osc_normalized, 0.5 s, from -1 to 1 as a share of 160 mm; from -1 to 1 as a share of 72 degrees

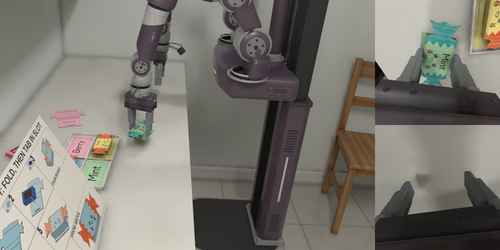R 352 -210 83, 1 0 -100, 7 100 0, 94. L 399 209 66, -1 0 -100, 93 -36 0, 50. Base. Camera 312 1425 712, -5 -89 -46, -100 2 7

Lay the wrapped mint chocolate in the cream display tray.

[0.001, 0.007, 0.002, -0.002, 0.000, 0.000, -1.00, 0.000, 0.007, -0.002, 0.000, 0.000, 0.000, -0.01, 0.001, 0.496, 0.001]
